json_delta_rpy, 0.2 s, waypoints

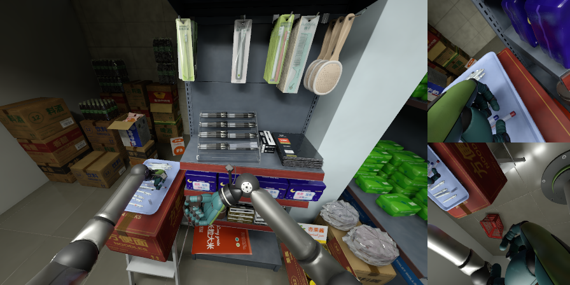R 425 126 1033, -24 97 9, -2 8 -100, 14, tips 17 27 106, 17 68 107, 6 43 74, -10 40 66, -21 39 59. L 700 342 816, 0 0 -100, -100 10 0, 8, tips 18 -29 106, 18 -61 107, 6 -43 74, -10 -40 66, -22 -39 60. Camera 139 6 1473, 84 6 -53, 7 -100 0

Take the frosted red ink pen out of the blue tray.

{"right": {"thumb": {"thumb_x": 0.0, "thumb_y": -0.1, "thumb_z": 0.0}, "index": {"index_x": -0.1, "index_y": 0.1, "index_z": 0.1}, "middle": {"middle_x": 0.0, "middle_y": 0.0, "middle_z": 0.7}, "ring": {"ring_x": -0.2, "ring_y": 0.1, "ring_z": 0.7}, "little": {"little_x": 0.3, "little_y": 0.0, "little_z": 0.0}}, "left": {"position": {"x": -0.1, "y": 0.7, "z": -5.9}, "rotation": {"roll": 0.0, "pitch": 0.0, "yaw": -0.4}, "grip": 0.07, "thumb": {"thumb_x": 0.0, "thumb_y": -1.9, "thumb_z": 0.4}, "index": {"index_x": -0.4, "index_y": -2.1, "index_z": 0.2}, "middle": {"middle_x": 0.0, "middle_y": -1.0, "middle_z": 0.0}, "ring": {"ring_x": -1.0, "ring_y": 0.0, "ring_z": 0.0}, "little": {"little_x": 0.4, "little_y": -0.1, "little_z": -0.5}}}
